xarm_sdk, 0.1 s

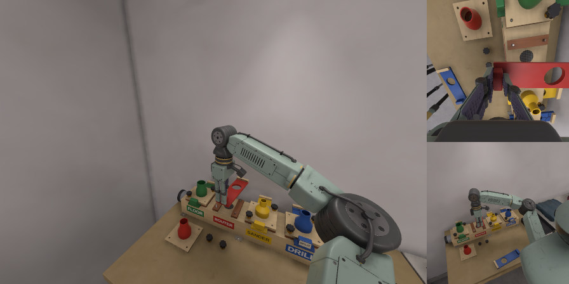R 677 220 202, -1 0 -100, 99 -14 -1, 17. Base. Camera 239 42 570, 85 43 -29, 45 -89 0
arm.set_servo_cartesian([677.1, 219.7, 202.2, -179.5, 0.3, 82.0])
arm.set_gripper_position(122)
base.move(0.0, 0.0, 0.0)

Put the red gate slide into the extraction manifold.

arm.set_servo_cartesian([688.2, 225.7, 158.4, -179.9, 0.1, 89.4])
arm.set_gripper_position(80)
base.move(-0.1, -0.1, 0.0)
